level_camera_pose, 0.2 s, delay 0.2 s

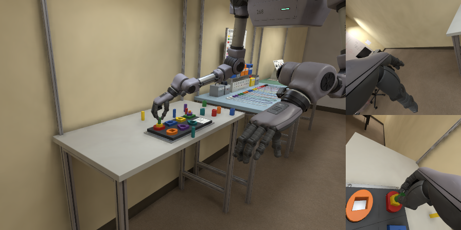R -60 401 1204, -8 100 -1, -96 -8 -28, 7, tips 15 36 124, 21 57 125, 5 59 125, -12 43 56, -28 39 51. L 218 266 530, -9 99 -9, 94 11 32, 96, tips 15 12 123, 26 -105 124, 5 -106 125, -16 -106 122, -40 -102 103. Base. Camera 1340, 1 31 95, 100 -2 0
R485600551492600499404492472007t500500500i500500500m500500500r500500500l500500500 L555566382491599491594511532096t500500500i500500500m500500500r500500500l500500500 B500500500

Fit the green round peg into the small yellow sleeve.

R485603551492600499404492472000t503526489i499486495m500487493l500499500 L555566383
